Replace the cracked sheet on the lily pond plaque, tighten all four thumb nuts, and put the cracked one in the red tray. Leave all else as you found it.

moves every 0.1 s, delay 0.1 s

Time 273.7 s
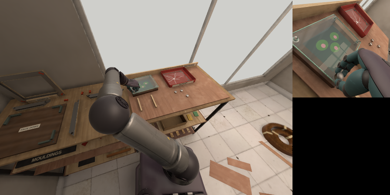C550 R476636381500600500587500549010t514536623i524560625m505561625r490543556l478542551e477556283

R501499499500513500500
hold
hold
hold
hold
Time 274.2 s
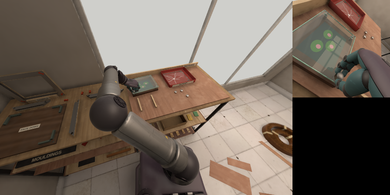C550 R476636380501600500593499536010t513536623i524560625m505561625r490543556l478542551e475560286

R501500499500508501500
R501500500500515501500t506524490i497490496m501485493
R501499500500521500500
R501499500500522500500
R501499499500517500500
Rt507524490
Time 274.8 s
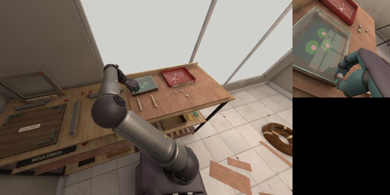C550 R476636381500600500598500519011t513535623i524560625m507562625r490543556l478542551e473563290

Rt508523491i498490497
hold
R501500499
Rt508521492i498491497m498486494
Rt506516495i499494498m498490496
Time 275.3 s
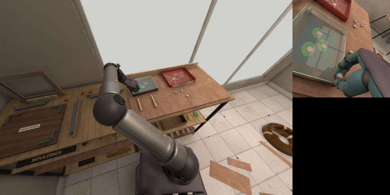C550 R476636381500600500599500511011t514535623i524560625m507562625r490543556l478542551e473565292

Rt502506498i500498499m500497498
Rt500499500i500501500m501501500
Rt500497500i500503500m501504500
R501498499t500495500i500505500m501505500
R501493499t501489500i500510500m500510500r500498504l500498504
